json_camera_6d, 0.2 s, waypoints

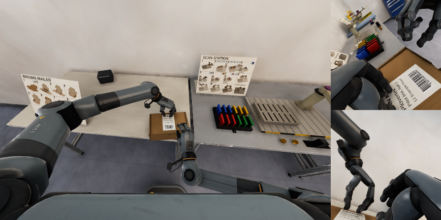R 74 104 596, -21 -34 92, 22 -93 -29, 19, tips 17 29 124, 25 64 124, 6 65 124, -13 40 66. L 16 30 702, 3 68 73, -100 1 3, 22, tips 15 -25 125, 25 -62 125, 6 -65 126, -14 -63 121. Base. Head 0 51. Camera 672, 0 -63 -78
{"right": {"position": [0.074, 0.104, 0.596], "rotation": [-0.953, -0.137, -0.269, 0.216, -0.932, -0.292], "gripper": 0.019, "thumb": [0.017, 0.029, 0.124], "index": [0.025, 0.064, 0.124], "middle": [0.006, 0.065, 0.124], "ring": [-0.013, 0.040, 0.066]}, "left": {"position": [0.016, 0.030, 0.702], "rotation": [-0.012, 0.734, -0.679, -0.999, 0.011, 0.030], "gripper": 0.022, "thumb": [0.015, -0.025, 0.125], "index": [0.025, -0.062, 0.125], "middle": [0.006, -0.065, 0.126], "ring": [-0.014, -0.063, 0.121]}, "base": [0.000, 0.000, 0.000], "head": [0.002, 0.894]}

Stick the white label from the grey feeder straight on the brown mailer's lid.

{"right": {"position": [0.074, 0.105, 0.594], "rotation": [-0.953, -0.137, -0.269, 0.216, -0.931, -0.293], "gripper": 0.019, "thumb": [0.018, 0.028, 0.123], "index": [0.025, 0.065, 0.124], "middle": [0.006, 0.065, 0.124], "ring": [-0.013, 0.041, 0.066]}, "left": {"position": [0.015, 0.049, 0.681], "rotation": [-0.013, 0.734, -0.679, -0.999, 0.011, 0.031], "gripper": 0.017, "thumb": [0.017, -0.030, 0.124], "index": [0.025, -0.062, 0.125], "middle": [0.006, -0.063, 0.125], "ring": [-0.014, -0.062, 0.121]}, "base": [0.000, 0.000, 0.000], "head": [-0.001, 0.894]}
